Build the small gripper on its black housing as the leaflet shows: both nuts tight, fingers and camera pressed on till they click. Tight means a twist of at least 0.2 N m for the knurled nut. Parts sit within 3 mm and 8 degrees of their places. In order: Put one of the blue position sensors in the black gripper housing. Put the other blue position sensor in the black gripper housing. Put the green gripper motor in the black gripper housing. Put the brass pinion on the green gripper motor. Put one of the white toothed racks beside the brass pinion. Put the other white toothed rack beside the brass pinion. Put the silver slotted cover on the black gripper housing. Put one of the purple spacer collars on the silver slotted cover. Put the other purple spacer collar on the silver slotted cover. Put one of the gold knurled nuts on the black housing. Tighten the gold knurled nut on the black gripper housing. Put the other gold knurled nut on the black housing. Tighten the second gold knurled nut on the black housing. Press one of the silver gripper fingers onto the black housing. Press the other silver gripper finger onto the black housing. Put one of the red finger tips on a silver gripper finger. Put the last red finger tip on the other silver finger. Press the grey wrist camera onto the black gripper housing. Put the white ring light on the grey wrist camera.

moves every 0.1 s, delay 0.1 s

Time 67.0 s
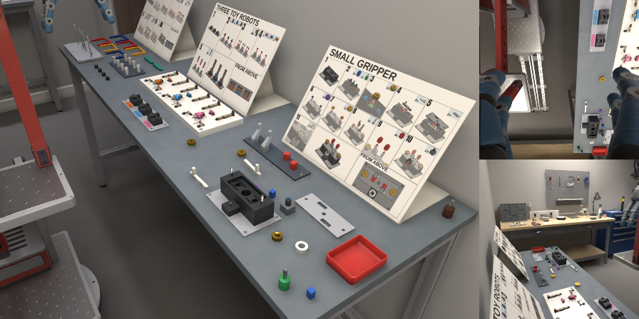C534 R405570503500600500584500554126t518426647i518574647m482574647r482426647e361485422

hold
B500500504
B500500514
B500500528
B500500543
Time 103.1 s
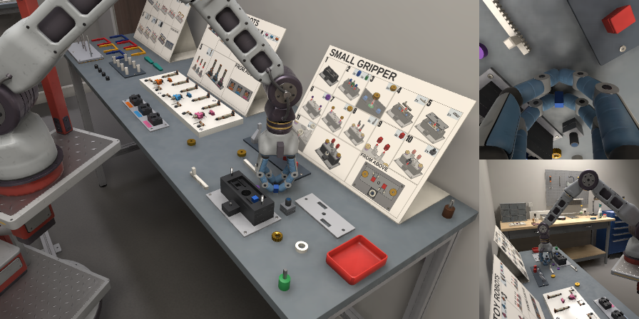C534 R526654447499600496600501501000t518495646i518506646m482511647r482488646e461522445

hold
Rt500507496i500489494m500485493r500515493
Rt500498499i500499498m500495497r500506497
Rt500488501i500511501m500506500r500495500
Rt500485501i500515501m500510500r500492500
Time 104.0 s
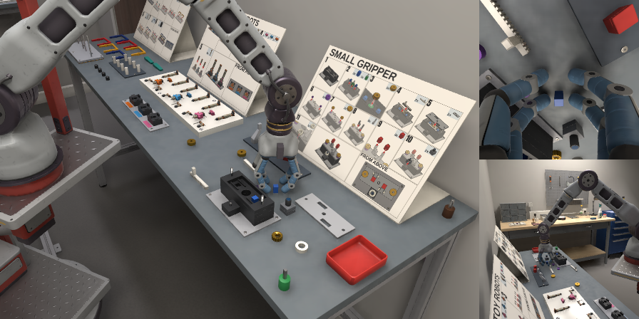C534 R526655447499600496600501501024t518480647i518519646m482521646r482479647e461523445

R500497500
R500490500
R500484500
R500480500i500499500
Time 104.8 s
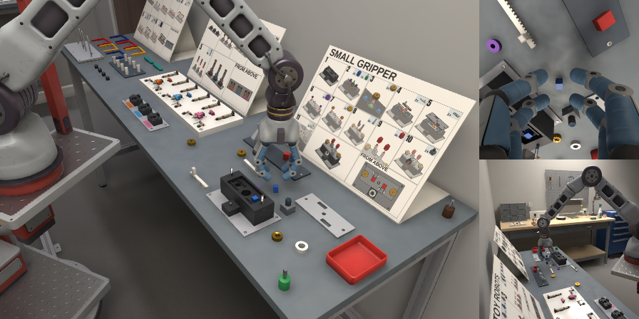C534 R526644447500600496600500501026t518479647i518521647m482521646r482479646e457518444

hold
hold
hold
R498499500503490500500t500501500i500498499m500499500r500501500
R497498499507479501500t500505498i500492497m500493498r500507498
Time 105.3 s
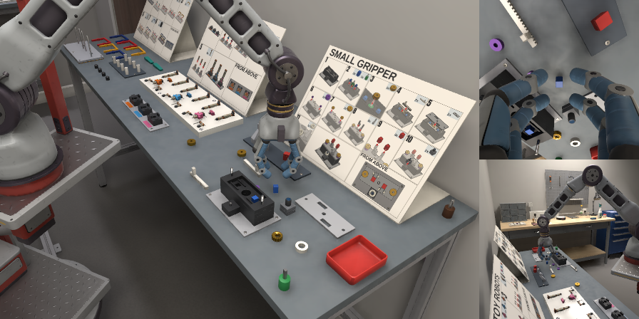C534 R526643447500600496600501501026t518479647i518521647m482521646r482479646e456517444

R496496497510467502500t500501500i500499500m500499500r500501500
R495496496512459504500t500503499i500496499m500497499r500504499
R495495495512454506500t500498501i500503501m500502501r500498501
R497496495512452508500i500502501r500498501
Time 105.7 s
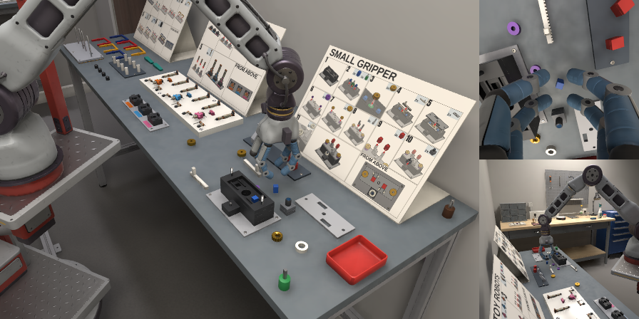C534 R524642447496600507591501542020t518482646i518517646m482518646r482482646e456516440

R498497495511451511500
R499498494509451513500
R501499494506452513500
R502500495504455513500
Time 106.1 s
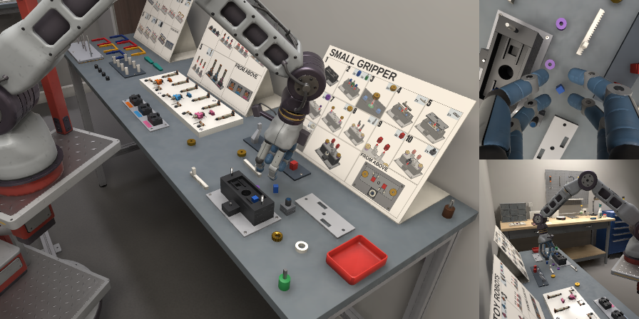C534 R523640445474596512544500590023t518480646i518519647m482519646r482481647e462524438

R502506497502467510500
R501511498501480506500
R500509499500491503500
hold
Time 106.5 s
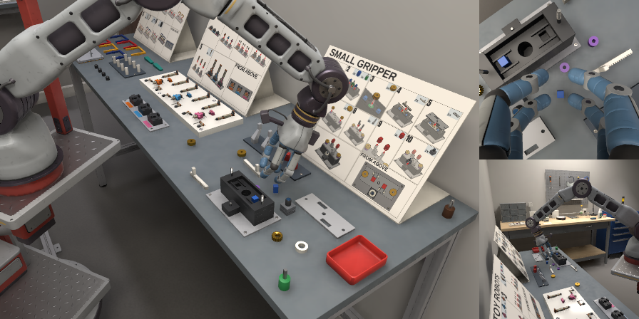C534 R523642443458591500498499600023t518480646i518519647m482519646r482481647e469533441

hold
hold
R500507502499502499500
R500514504499504499500
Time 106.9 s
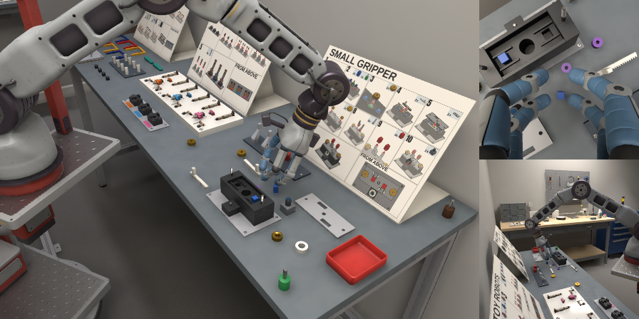C534 R523643443457590498495500600023t518480646i518519647m482519646r482481647e470535441

R500519503
R500518501500502500500
R500511500
hold
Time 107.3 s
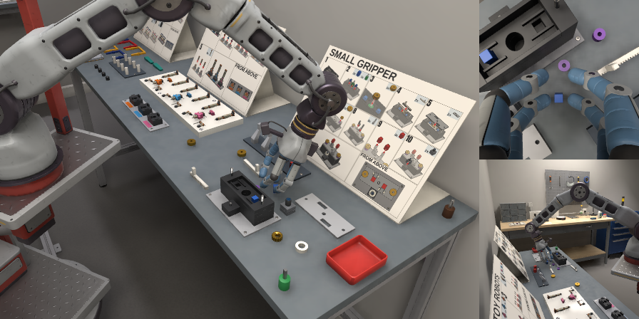C534 R523650444458591499499501600023t518480646i518519647m482519646r482481647e472538442

R500500500
hold
Rt500501500i500498500m500499500r500502500
Rt500505500i500495500m500496500r500505500
Ri500495500
Rt500505500i500495500m500496500r500505500
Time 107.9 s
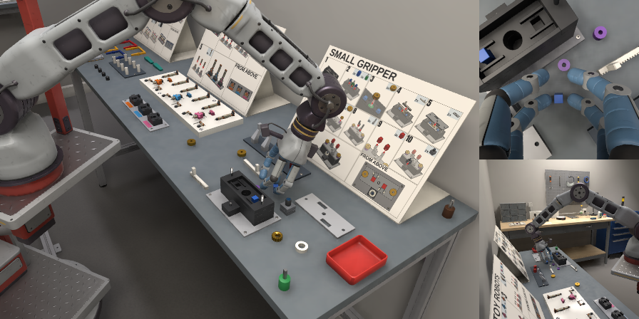C534 R523651444458591499499501600019t518482646i518517647m482518646r482482647e472538442

Rt500505500i500495500m500496500r500505500
Rt500505500i500495500m500496500r500505500
Rt500505500i500495500m500496500r500505500
Rt500505500i500494500m500501500r500500499
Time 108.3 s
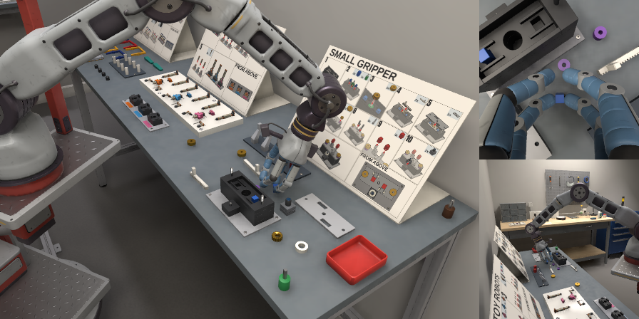C534 R523651444458591499499501600007t518489646i518511647m482514647r482488647e472538442

Rt500505500i500494500m500501500r500500499
Rt500501500i500499499m500498499r500503499
R500499500t500502498i500495497m500492497r500509497
R500493500t500506496i500490494m500487495r500513495
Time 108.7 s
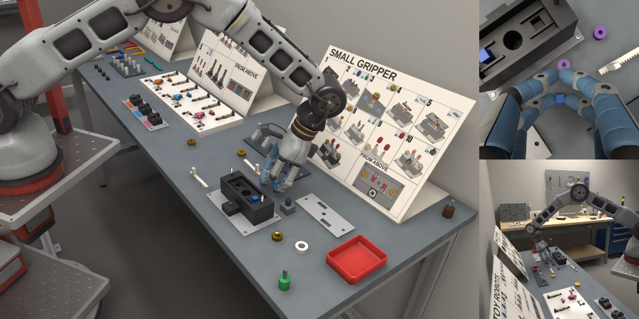C534 R523651444458591499499501600000t518493647i518507647m482515647r482488647e472538442

R500486500t500508496i500488494m500485494r500515494
R500482500
R500483500i500489495
R500488500
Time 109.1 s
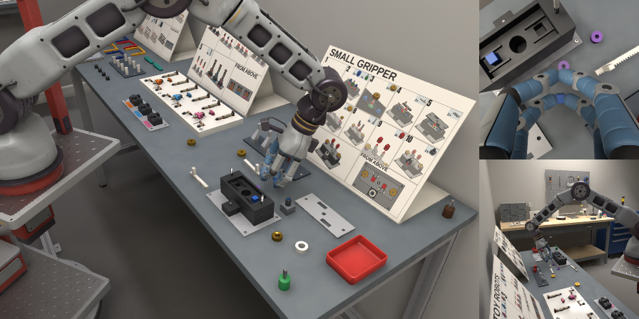C534 R523646444458591499499501600000t518494645i518506645m482513646r482490646e471536441

hold
hold
hold
R498494499500494500500
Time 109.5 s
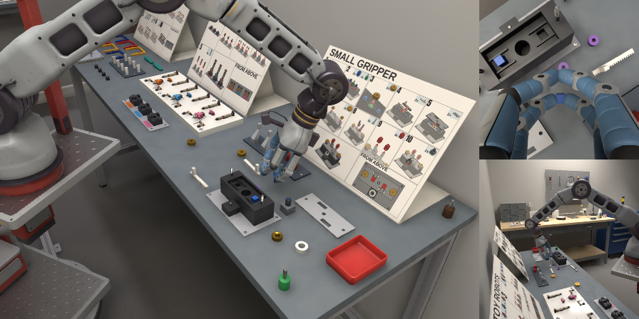C534 R523643444458591499499501600000t518494645i518506645m482513646r482490646e470534441

R495487498500487500500
R491484496500474500500
R487486494500462500500
R485490493500455500500
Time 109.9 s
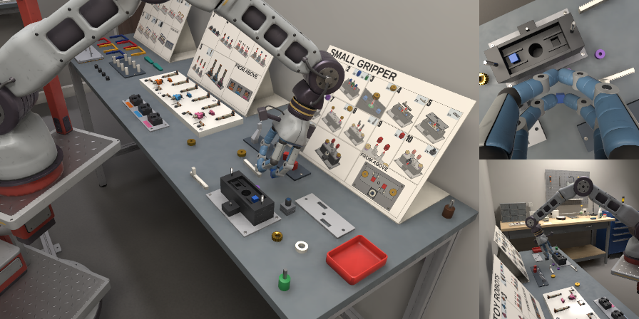C534 R520639442460591489474500597000t518494645i518506645m482513646r482490646e467530443

R484492492500454500500
R485496493500454500500
R486496494499453500500
R487497494499453500500
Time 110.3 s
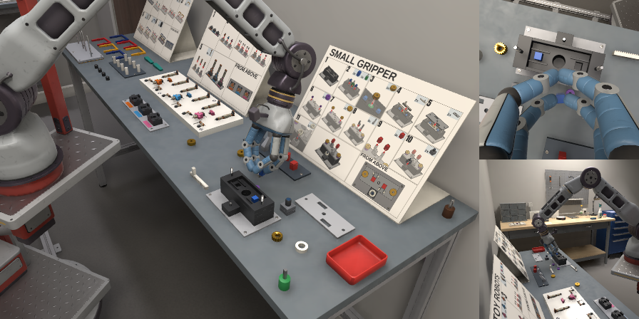C534 R515636439475591467421500561000t518494645i518506645m482513646r482490646e459520449

R486497494499454500500
R486497494500454500500
R487497496500454500500
R487498496500454500500
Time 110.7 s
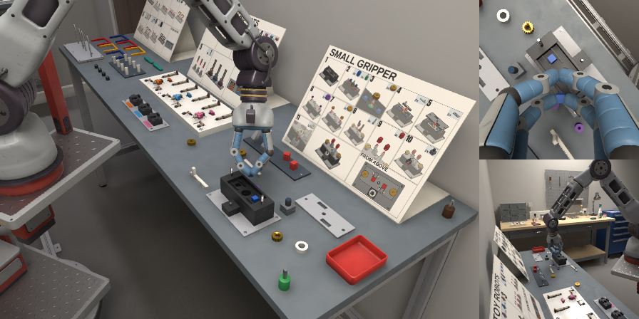C534 R510635436501591458400500499000t518494645i518506645m482513646r482490646e447509451

R487501497500457500500
R490508498500468500500
R495513499500482500500
R498511500500493500500
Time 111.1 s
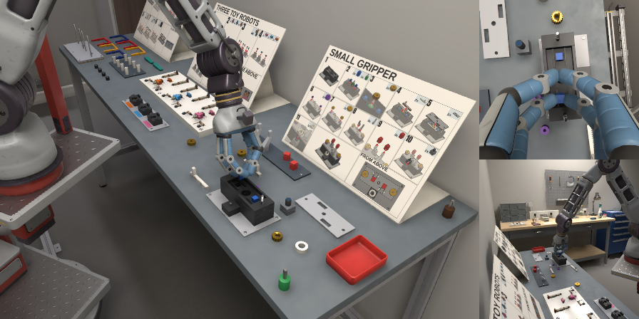C534 R506636435522591464414500449000t518494645i518506645m482513646r482490646e438502448

R499504500500498500500
hold
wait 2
R499503500
R497505501501501500500
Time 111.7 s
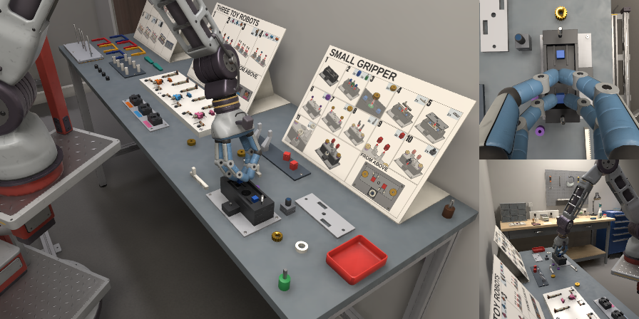C534 R506638435523591465416500445000t518494645i518506645m482513646r482490646e439502448

R497504501
hold
hold
R500501500
R499502500500499500500
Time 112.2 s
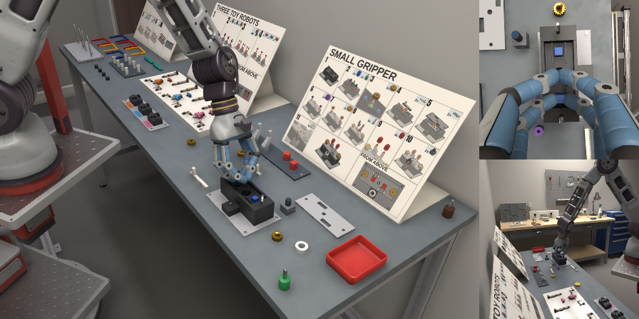C534 R505639436522591466416500446000t518494645i518506645m482513646r482490646e439503448

R499503500
R500503500
R501503500
R500503500
